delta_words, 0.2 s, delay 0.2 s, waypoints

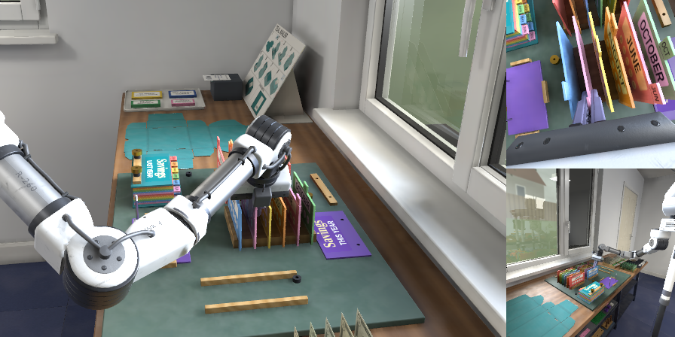R 11 534 1009, -9 87 48, 98 0 17, 4. Base. Camera 627, 1 40 92, 100 -2 0

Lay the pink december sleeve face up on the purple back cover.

R up 32 tipaway 1 close 4 B500500500
